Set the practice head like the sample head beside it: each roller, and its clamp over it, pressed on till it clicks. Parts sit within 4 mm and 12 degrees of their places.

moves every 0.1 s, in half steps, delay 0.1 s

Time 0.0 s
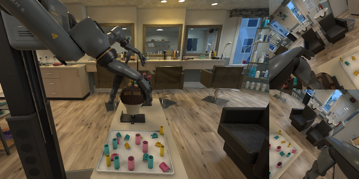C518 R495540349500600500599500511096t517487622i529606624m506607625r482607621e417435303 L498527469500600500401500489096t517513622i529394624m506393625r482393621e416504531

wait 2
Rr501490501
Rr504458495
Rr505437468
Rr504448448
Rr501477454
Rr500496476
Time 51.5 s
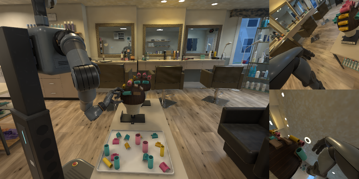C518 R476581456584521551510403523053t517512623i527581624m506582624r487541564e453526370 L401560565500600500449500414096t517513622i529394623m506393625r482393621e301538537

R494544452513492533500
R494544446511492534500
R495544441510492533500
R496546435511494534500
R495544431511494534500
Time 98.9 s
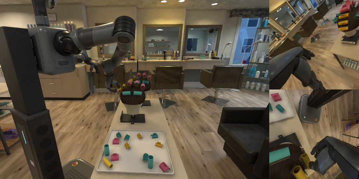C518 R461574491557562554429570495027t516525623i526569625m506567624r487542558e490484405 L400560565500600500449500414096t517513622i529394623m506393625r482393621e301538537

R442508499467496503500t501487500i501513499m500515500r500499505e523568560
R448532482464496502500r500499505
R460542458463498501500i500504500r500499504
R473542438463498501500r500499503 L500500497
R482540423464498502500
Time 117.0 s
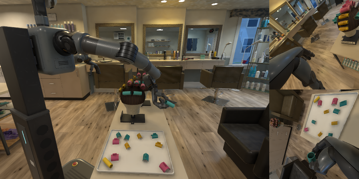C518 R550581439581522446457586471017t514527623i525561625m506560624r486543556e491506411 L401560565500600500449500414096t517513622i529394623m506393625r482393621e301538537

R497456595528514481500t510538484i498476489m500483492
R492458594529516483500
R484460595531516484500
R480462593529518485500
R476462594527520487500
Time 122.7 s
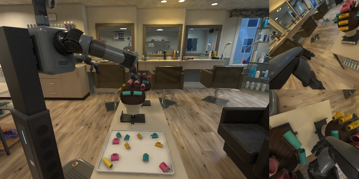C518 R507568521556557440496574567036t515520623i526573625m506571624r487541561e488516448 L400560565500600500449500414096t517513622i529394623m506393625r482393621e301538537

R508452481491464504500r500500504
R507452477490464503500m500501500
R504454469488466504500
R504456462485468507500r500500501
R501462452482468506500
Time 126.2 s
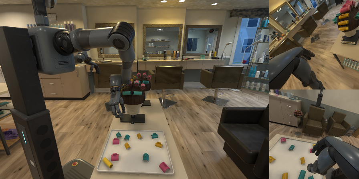C518 R479596421532594492472501404038t517520624i526574624m506574624r487540567e486490396 L400560565500600500449500414096t517513622i529394623m506393625r482393621e301538537

R478546444491472522500
R478546441491472522500
R479546440491470522500
R481548439493470520500
R481548436493472520500
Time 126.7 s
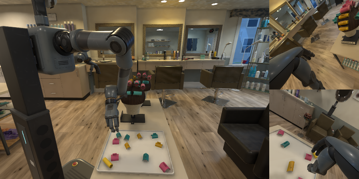C518 R472610405514599491501490400038t517520624i526574624m506574624r487540567e485495393 L400560565500600500449500414096t517513622i529394623m506393625r482393621e301538537

R483550435492472519500
R487550440494474515500
R492546450497484510500
R500538467499494506500
R501520484
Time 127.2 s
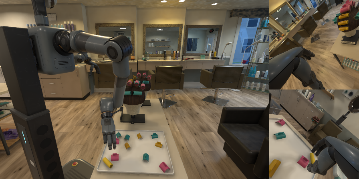C518 R469622391504599488520487403038t517520624i526574624m506574624r487540567e483501391 L400560565500600500449500414096t517513622i529394623m506393625r482393621e301538537

hold
hold
hold
R500500500
R504512499t500506499i500496500m500496500
R512530496t500506499
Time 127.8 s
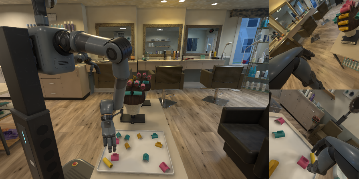C518 R470625390504599488521487403036t517521624i526574624m506573624r487540567e483503390 L400560565500600500449500414096t517513622i529394623m506393625r482393621e301538537

R514538495497500500500t500505500i500496500m500496500
R512534496t500503500i500496500m500496500
R508526497t500503500i500496500m500496500
R505516496t500503500i500496500m500496500
R502508499t500503500i500496500m500496500
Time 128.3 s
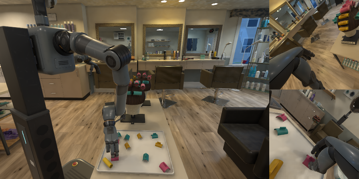C518 R473633389504599486521486403024t517527623i525568624m506567624r487540567e481510391 L401560565500600500449500414096t517513622i529394623m506393625r482393621e301538537

Rt500503500i500496500m500496500
Rt500503500i500496500m500496500
Rt500503500i500496500m500496500
Rt500504500i500496500m500496500
Rt500504500i500495500m500496500
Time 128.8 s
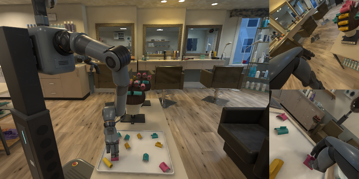C518 R473633389504599486521486403013t517532623i525561625m506560624r487540567e481511391 L400560565500600500449500414096t517513622i529394623m506393625r482393621e301538537

Rt500504500i500495500m500496500
Rt500504500i500495500m500496500
Rt500504500i500495500m500496500
Rt500504500i500495500m500496500
R500488500t500499500i500497500m500495500
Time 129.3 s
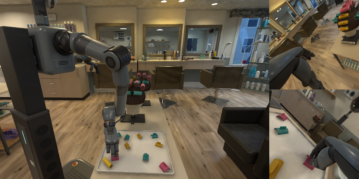C518 R473633388504599486521486403002t517536624i524555625m506555624r487540567e481510391 L400560565500600500449500414096t517513622i529394623m506393625r482393621e301538537

R498466501t501506498i500497499m500498499r500500499
R504446512497508500500t502515495i500494497m500496497r500500497
R510432530496522498500t502521492i499492496m500494496
R517428545496532498500t502519493i499491496r500500497
R520432555495536496500i499489496m500492496r500500497
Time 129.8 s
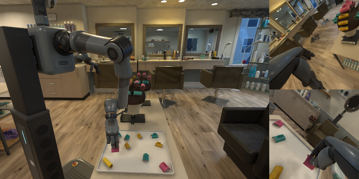C518 R475618394503599484507484402000t517539623i524554625m506554624r487540564e484499392 L400560565500600500449500414096t517513622i529394623m506393625r482393621e301538537

R523436563496538495500r500500497
R524438565498538494500r500500497
R524440565501538494500r500500497
R524440567502538493500
R525440572502540493500r500501498
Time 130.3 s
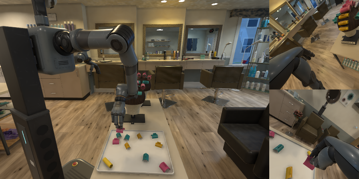C518 R480602410502598482474483405000t517538623i524554625m506554624r487540559e486491394 L400560565500600500449500414096t517513622i529394623m506393625r482393621e301538537

R522440571504538495500
R521438574506538495500
R520438573506536495500r500501499
R519436574506536495500
R515436576509536496500
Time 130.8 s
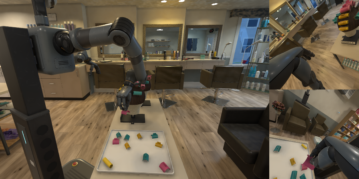C518 R486585430502599486441490420000t517538623i524554625m506554624r487542557e486484397 L400560565500600500449500414096t517513622i529394623m506393625r482393621e301538537

R512434579509538496500
R512432581509538496500
R511432580511536494500
R506434581511536494500
R503434583509536496500
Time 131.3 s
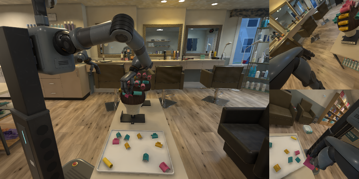C518 R489566453503600494416499445000t517538623i524554625m506554624r487542557e487481399 L401560565500600500449500414096t517513622i529394623m506393625r482393621e301538537

R499436584508536494500
R495438589506536495500
R494444590506536495500
R492454592505536496500
R490470593503536498500e518536547 Le501500502
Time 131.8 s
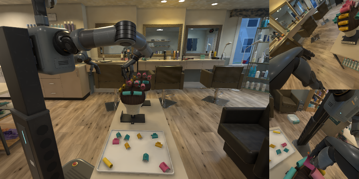C518 R487548480507600499402506481000t517538623i524554625m506554624r487542557e491488406 L400560565500600500449500414096t517513622i529394623m506393625r482393621e301538537

R492494579502530499500
R499520551501518502500
R503528523501508502500
R503514508
R500502500
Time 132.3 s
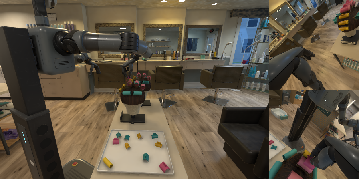C518 R487550493506600498400506497000t517538623i524554625m506554624r487542557e493494414 L401560565500600500449500414096t517513622i529394623m506393625r482393621e301538537

hold
hold
R500510500499506496500
R499522498498510491500
R500524497498508494500
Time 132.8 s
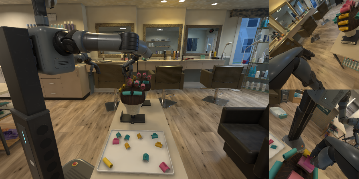C518 R487553493509600498400509501000t517538623i524554625m506554624r487542557e493494413 L400560565500600500449500414096t517513622i529394623m506393625r482393621e301538537

R503524498
R506524498
R506524498497500500500
R508526494
R510534493
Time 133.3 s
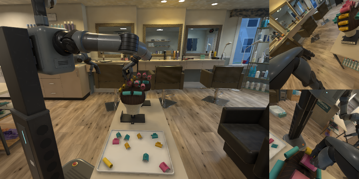C518 R487556492510599497401510502000t516539623i524553625m506553624r487542557e493496414 L400560565500600500449500414096t517513622i529394623m506393625r482393621e301537537

R511536494
R510532493
R505522496
R502508499498500501500
R499500498
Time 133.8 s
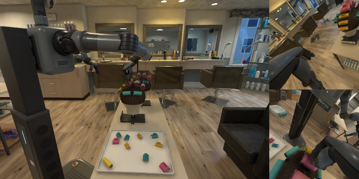C518 R488556492511599497401511502000t516539623i524553625m506553624r487542557e493496414 L400560565500600500449500414096t517513622i529394623m506393625r482393621e301538537

R497494500
R497492500
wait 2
R497496500t501509497i500495498m500496498
R497492500t500501500i500499500m500499500
R494474499t500499500i500501500m500501500
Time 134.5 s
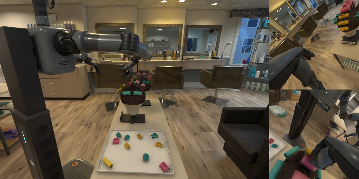C518 R487556492510599497401510502000t516538623i524554625m506554624r487542557e493495414 L401560565500600500449500414096t517513622i529394623m506393625r482393621e301538537

R486456498t500499500i500502500m500502500
R474452495500508497500t500498500i500503500m500503500
R464460490499520496500t500491500i501510500m500509500r500499504
R461484485499528496500t501486500i501514500m500514500r500499505
R460508480498534497500t501483500i502517499m500517500r500499505
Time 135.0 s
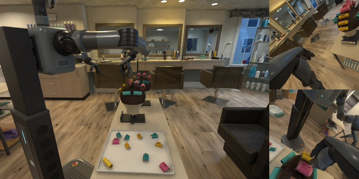C518 R482546491512599496401512509007t516535623i524558625m506558624r487542558e492489410 L400560565500600500449500414096t517513622i529394623m506393625r482393621e301538537

R460520478496536498500t500483500i502516499m500517500r500499505
R462526476495536496500t500490500i501511500r500499505
R465530474495536496500
R467532470495536496500
R469534466496536498500t500499500
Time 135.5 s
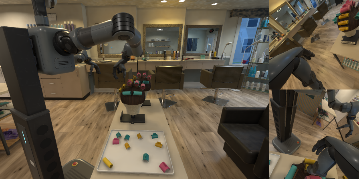C518 R471552484513598487412518544048t517515623i526579625m506580624r487540566e486475399 L400560565500600500449500414096t517513622i529394623m506393625r482393621e301538537

R470538465496536498500
R476542463494534499500
R480546460494534499500
R484548459496536498500
R487550457496536498500
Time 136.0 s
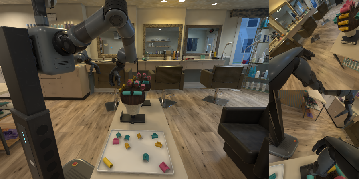C518 R464564473509597478432522570049t517514623i527579625m506580624r487540567e480463397 L400560565500600500449500414096t517513622i529394623m506393625r482393621e301538537

R493554458496536498500
R499556456498536497500
R503554455498536497500
R506552455498536494500
R506552452500536493500
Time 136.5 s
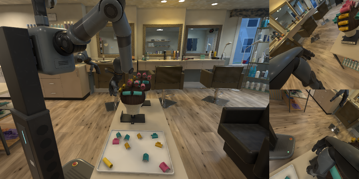C518 R463579460503596473461526589049t517514623i527579625m506580624r487540567e478460397 L400560565500600500449500414096t517513622i529394623m506393625r482393621e301538537

R507550450501534494500
R506546448501534492500
R505544444502534489500
R503540438503534490500
R501538436504534489500
